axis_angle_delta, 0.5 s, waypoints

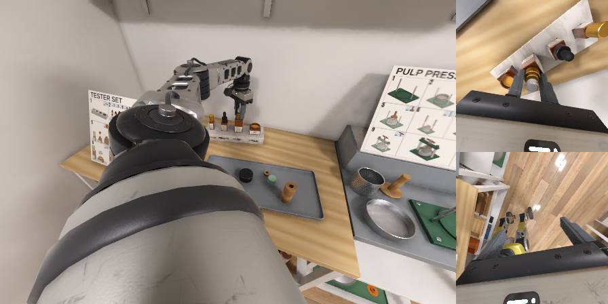R 292 -278 362, 0 0 -100, 0 -100 0, 110. L 373 676 132, -1 0 -100, -21 98 0, 30. Base. Head 68 43. Camera 71 76 517, 27 67 -69, 93 -38 0

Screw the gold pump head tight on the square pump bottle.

right position: 0.0 0.0 0.0
left position: 0.0 0.0 -0.1; rotation: -0.01 0.00 -1.00 65.3; gripper: 0.0
base: 0.0 0.0 0.0
head: -0.1 0.0
